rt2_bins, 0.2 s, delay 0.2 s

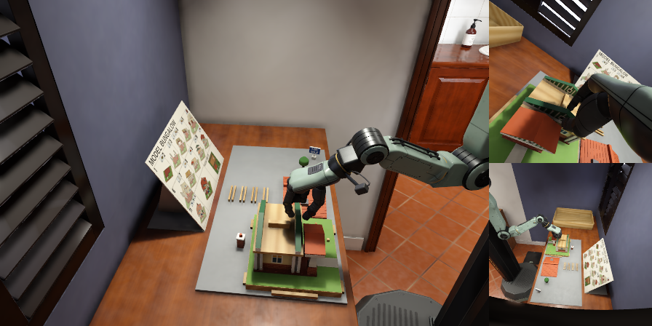R 508 217 166, 10 3 -99, 98 14 11, 9, tips 19 37 148, 21 76 150, 8 54 77, -14 51 69. Base. Camera 419 915 809, 27 -78 -57, -95 -32 -1

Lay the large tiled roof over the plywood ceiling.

0 128 128 137 128 128 128 225 128 128 128 128 128 128 128 129 128 128 128 130 128 128 128
